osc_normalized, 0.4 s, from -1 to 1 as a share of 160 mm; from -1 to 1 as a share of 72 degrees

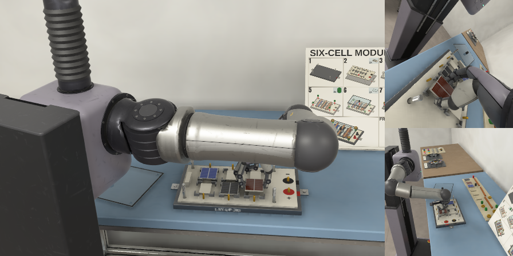R 349 -246 45, -1 2 -100, -35 94 2, 41, tips 13 11 105, 20 64 106, 6 64 105, -8 35 51. Base. Camera -557 -611 694, 77 45 -45, 48 -87 -5

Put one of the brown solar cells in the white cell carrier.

[0.002, -0.007, -0.056, 0.000, 0.000, 0.000, 0.37, 0.000, 0.000, 0.000, 0.000, 0.000, 0.000, 0.000, 0.000, 0.000, 0.000, 0.000, 0.000, 0.000, 0.000, 0.000]
